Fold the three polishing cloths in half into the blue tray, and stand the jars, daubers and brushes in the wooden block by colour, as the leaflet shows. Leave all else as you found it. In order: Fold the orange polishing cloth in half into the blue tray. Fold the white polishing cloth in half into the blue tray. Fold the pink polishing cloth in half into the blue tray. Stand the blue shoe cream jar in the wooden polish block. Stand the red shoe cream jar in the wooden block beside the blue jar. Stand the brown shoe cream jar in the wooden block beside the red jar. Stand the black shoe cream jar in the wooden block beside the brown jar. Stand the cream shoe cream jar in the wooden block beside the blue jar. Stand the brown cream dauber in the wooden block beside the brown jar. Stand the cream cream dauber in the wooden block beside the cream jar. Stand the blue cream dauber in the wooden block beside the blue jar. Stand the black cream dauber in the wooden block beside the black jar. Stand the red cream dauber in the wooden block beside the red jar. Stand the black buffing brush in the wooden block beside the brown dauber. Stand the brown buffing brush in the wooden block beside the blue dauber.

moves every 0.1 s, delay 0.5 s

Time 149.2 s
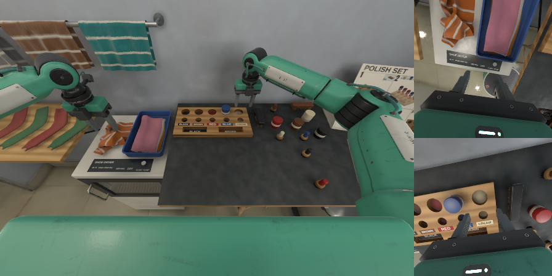C552 R546612391500600500600500500061e610564322 L404597338500600500600500500060e341553270 E500552

R531504489
R529505489
R528505490
R526505491
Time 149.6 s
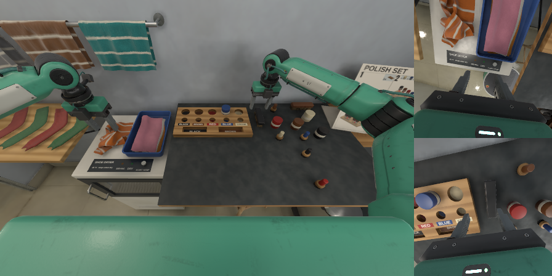C552 R563611385500600501600500500064e623563313 L404597338500600500600500500060e341553270 E500552

R522505492
R518504493
R514502494
R507501496
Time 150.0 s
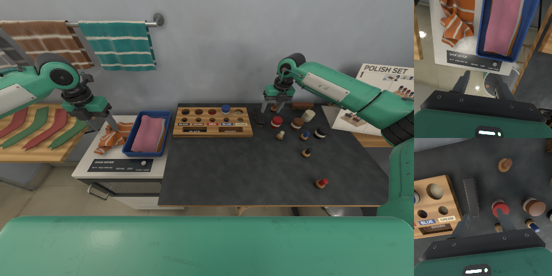C552 R577613381500600500600500500064e632564305 L404597339500600500600500500060e341553270 E500552

hold
hold
hold
hold
